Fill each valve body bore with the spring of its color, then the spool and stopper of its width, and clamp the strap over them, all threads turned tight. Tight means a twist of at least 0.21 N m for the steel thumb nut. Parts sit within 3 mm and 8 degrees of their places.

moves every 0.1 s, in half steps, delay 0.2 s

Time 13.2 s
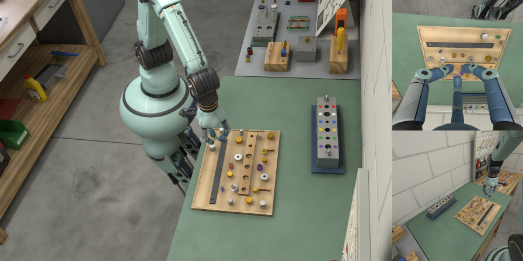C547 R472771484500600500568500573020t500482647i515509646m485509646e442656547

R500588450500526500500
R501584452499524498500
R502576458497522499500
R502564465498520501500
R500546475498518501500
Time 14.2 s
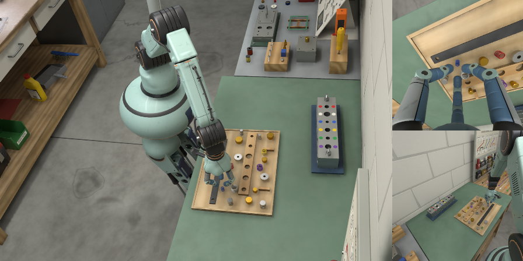C547 R472801467500600500589500546020t500482647i515509646m485509646e450675522

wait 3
R500508500
R500520500
R500532500
R500536500
R500528500
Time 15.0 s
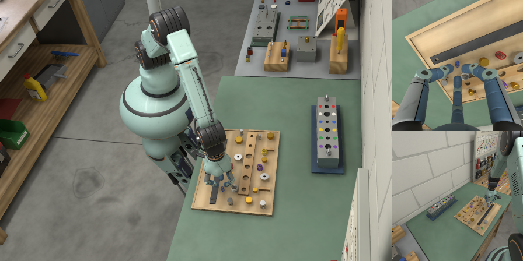C547 R472804467500600500589500546020t500482647i515509646m485509646e451677520

R500518500
R500508500
hold
hold
R500502500t500505500i496498500m504498500
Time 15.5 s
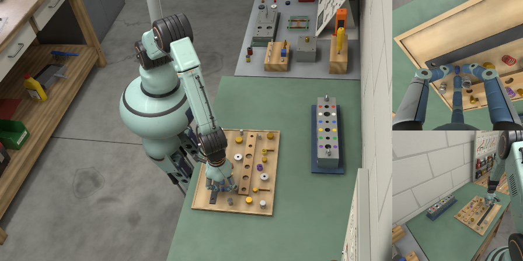C547 R472809467500600500589500546020t500482647i515509646m485509646e452680518

R500504500
Rt500505500i496498500m504498500
Rt500501499i499499499m501499499
Rt500505498i494497497m506497497
R500498500t500509496i488493494m512493494
R506484503t500513494i484491491m516491491
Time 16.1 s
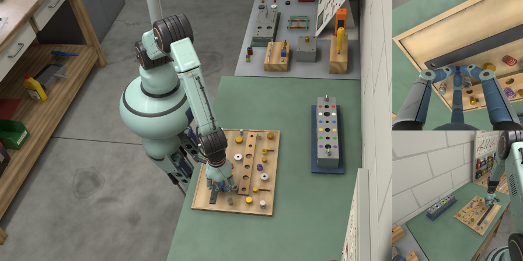C547 R472810467500600500589500546010t500487646i511507646m489507646e452680518

R516470509
R542464523500498500500
R568468538501496502500
R585474547500494500500
R591480551500492500500
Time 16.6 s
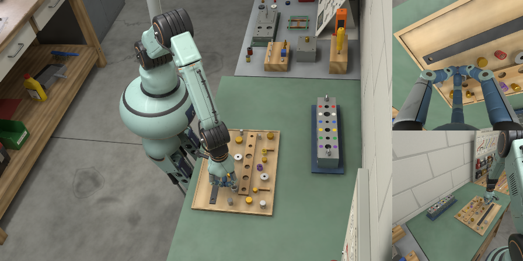C547 R478804471500600500588500547006t500490646i510505646m490506646e455676524

R591484551500490500500
R591486551500490500500
R591486551502490499500
R591486551502490499500
R591488551500490500500
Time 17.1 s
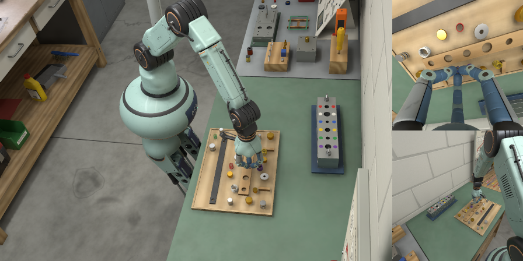C547 R503799484499600500584501554006t500490646i510505646m490506646e466675533

R591488551499488498500
R591486551501488497500
R591486551502488499500
R591488551500488500500
R590490549500490500500
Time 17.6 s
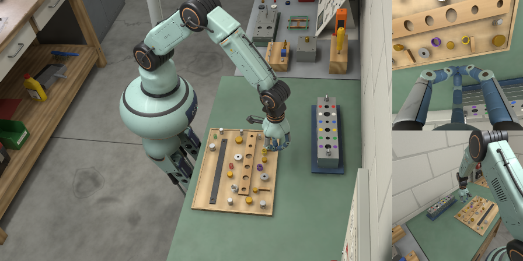C547 R528795498500600500578500562006t500490646i510505646m490506646e477679541

R591492551502490499500
R593494550501488497500
R593496550499488498500
R588496550500490500500
R579498546502492499500
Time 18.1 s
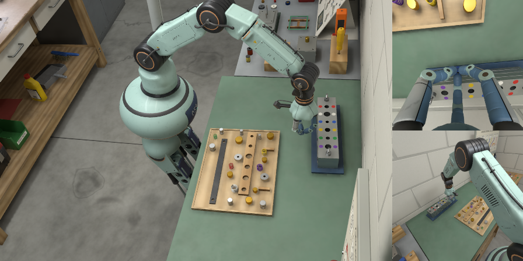C547 R554792512500600500571500570006t500490646i510505646m490506646e489688548

R568500538501492497500
R552500529499492498500
R533500519500494500500
R515502508502496499500
hold
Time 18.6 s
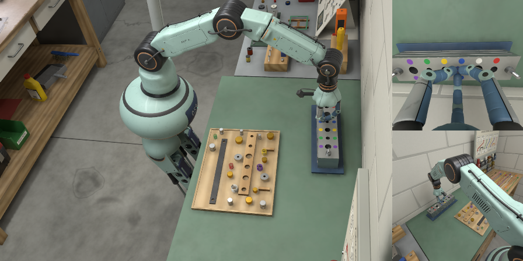C547 R572792522499600500565501576006t500490646i510505646m490506646e497699552

hold
hold
hold
hold
hold
R500508500
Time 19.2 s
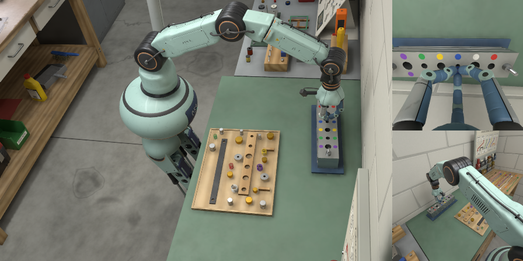C547 R573792523500600501564500577006t500490646i510505646m490506646e498699552

R500514500
R500516500
R500514500
R498512501
R500508500
R500504500
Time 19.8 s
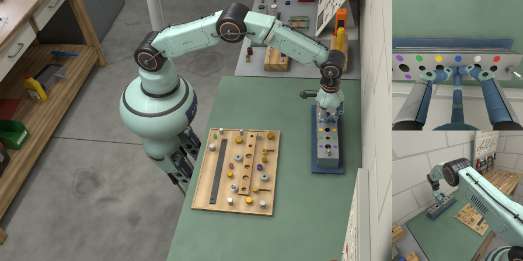C547 R573795523500600501564500577006t500490646i510505646m490506646e498701552

R500502500
hold
hold
Rt500505497i492496496m508496496
Rt500501500i499500500m501500500
Rt500498500i502501500m498501500
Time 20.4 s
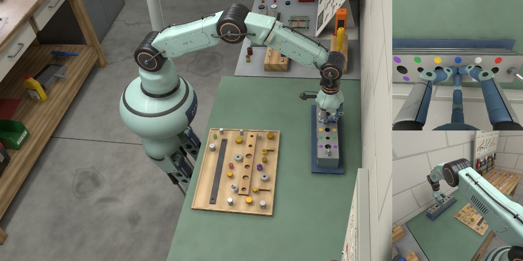C547 R573796523500600501564500577006t500490646i510505646m490506646e498701552

Rt500496500i503502500m497502500
Rt500493500i505503500m495503500
Ri505503500m495503500
hold
hold
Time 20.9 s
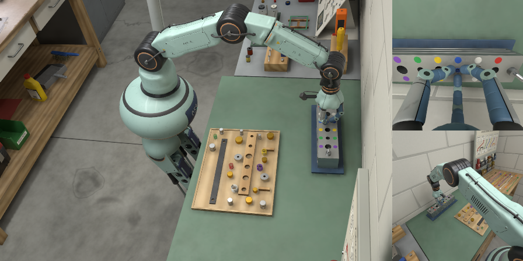C547 R573796523500600501564500577017t500483646i514508646m486508646e498701552

Rt500499500
hold
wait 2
R494496501
R480488502
R454486504
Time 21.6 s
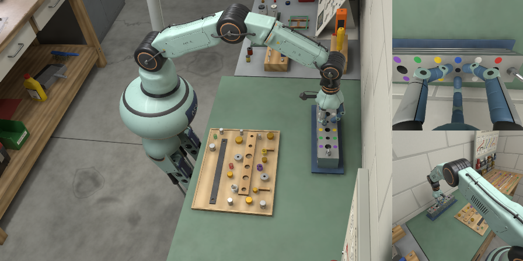C547 R573796523500600501564500577023t500481646i517510646m483510646e498700552

R423494505
R401502506
R396506506
R393510508
R395510507
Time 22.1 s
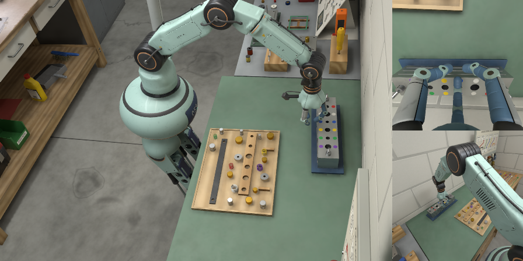C547 R552795524501600500564499577023t500481646i517510646m483510646e487683553

R396510509
R393510508
R393510508
R395510507
R395510507
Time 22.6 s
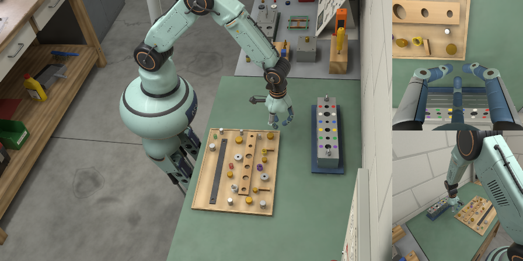C547 R524798526501600500564500577023t500481646i517510646m483510646e474670554

R393510508
R395510507
R395510507
R395510507
R397510508
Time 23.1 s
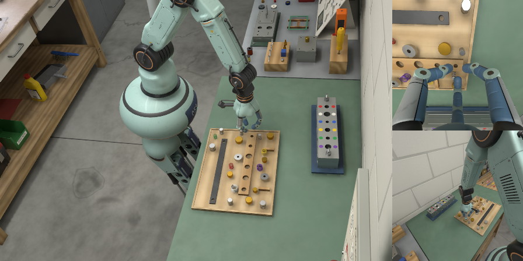C547 R495801529500600500564500576023t500481646i517510646m483510646e463662554

R400510509
R411508507
R432506505
R454506502
R473504501
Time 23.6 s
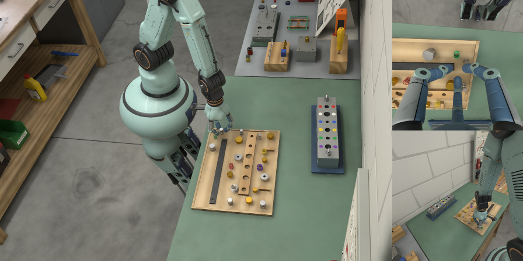C547 R470803531500600500564500577023t500481646i517510646m483510646e454658552

hold
R498500501500500500500
hold
hold
hold
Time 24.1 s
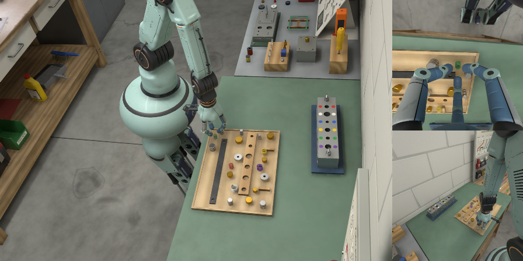C547 R467804531500600500564500577023t500481646i517510646m483510646e453658551

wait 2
R500508500
R500516500
R500522500
R500524500
R498520501
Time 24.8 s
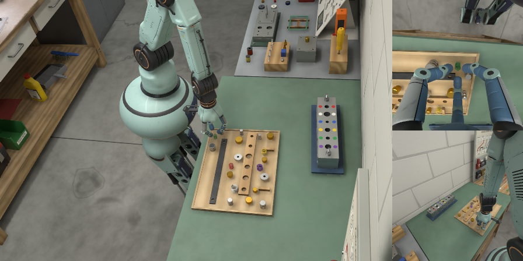C547 R467806531500600500564500577023t500481646i517510646m483510646e455660548

R500514500
hold
hold
hold
hold
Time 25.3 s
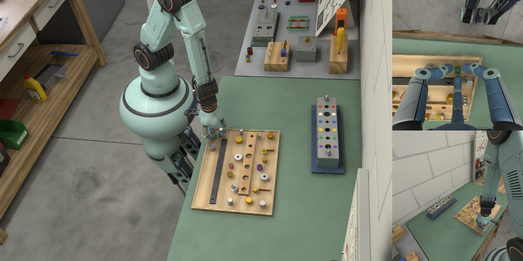C547 R467810531500600500564500577023t500481646i517510646m483510646e458662546

R500502500t500504500i497498500m503498500
hold
R500502500t500504500i497498500m503498500
Rt500504500i496498500m504498500
hold
R500498500i498499499m502499499
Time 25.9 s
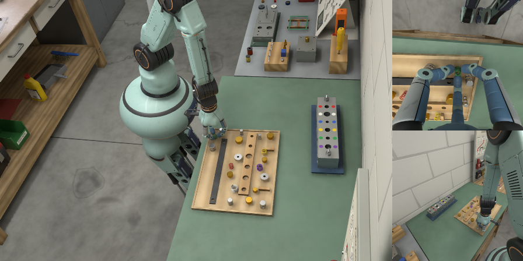C547 R467810531500600500564500577015t500485646i514508646m486508646e458663545

R506484499t500506497i493496496m507496496
R518468495t500510494i487493492m513492492
R548460488t500511493i485492491m515491491
R579462478t500510495i486492492m514492492
R595470474t500510495
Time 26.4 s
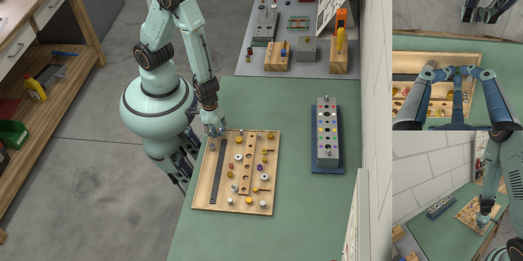C547 R470806530500600500564500577009t500488645i511506645m489506645e455659550

R604474473i487492492
R604478473
R602480474
R604480473
R606482473
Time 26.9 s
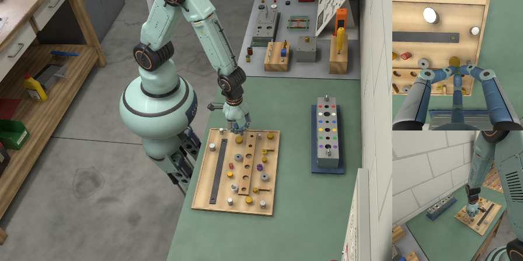C547 R496798523500600500564500577008t500488645i511506645m489506645e462662552

R606484473
R604486473
R606490473
R607492472
R607496472
